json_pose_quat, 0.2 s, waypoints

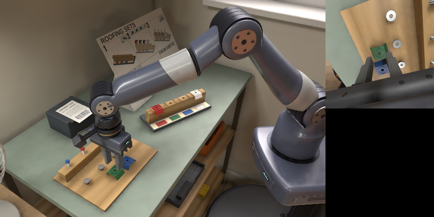R 641 69 59, -1 0 -100, 80 -60 -1, 31. Base. Camera 554 616 672, -8 -79 -61, -100 9 1
{"arm": {"position": [0.641, 0.069, 0.059], "rotation": [0.002, -0.894, -0.448, 0.003], "gripper": 0.031}, "base": [0.000, 0.000, 0.000]}

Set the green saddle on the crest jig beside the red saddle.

{"arm": {"position": [0.641, 0.069, 0.050], "rotation": [0.002, -0.894, -0.447, 0.003]}}
